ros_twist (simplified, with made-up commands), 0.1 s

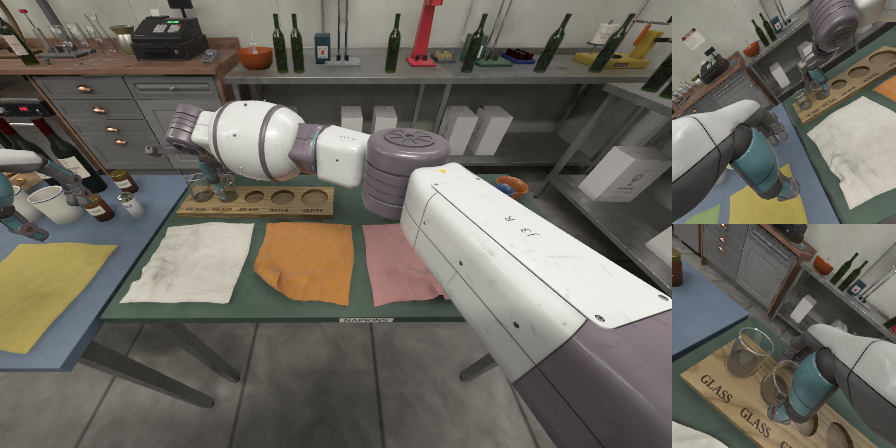R 837 346 884, 0 0 -100, 98 18 0, 69, tips 22 11 153, 34 101 155, 9 101 155. L 564 530 1020, 0 0 -100, -100 0 0, 72, tips 22 -12 153, 34 -104 155, 9 -104 155. Base. Head 0 46. Camera 233 0 1334, 70 0 -72, 0 -100 0

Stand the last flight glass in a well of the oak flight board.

right_twist: {linear: {x: 0.000, y: 0.000, z: 0.000}, angular: {x: 0.00, y: 0.00, z: 0.00}}
right_gripper: {position: 0.071}
right_thumb: {thumb_x: 0.000, thumb_y: 0.018, thumb_z: 0.000}
right_index: {index_x: 0.000, index_y: 0.000, index_z: 0.000}
right_middle: {middle_x: 0.000, middle_y: 0.000, middle_z: 0.000}
left_twist: {linear: {x: 0.000, y: 0.000, z: 0.000}, angular: {x: 0.00, y: 0.00, z: 0.00}}
left_gripper: {position: 0.072}
left_thumb: {thumb_x: 0.000, thumb_y: 0.000, thumb_z: 0.000}
left_index: {index_x: 0.000, index_y: 0.000, index_z: 0.000}
left_middle: {middle_x: 0.000, middle_y: 0.000, middle_z: 0.000}
cmd_vel: {linear: {x: 0.000, y: 0.000}, angular: {z: 0.00}}
head: {pan: 0.00, tilt: 0.00}
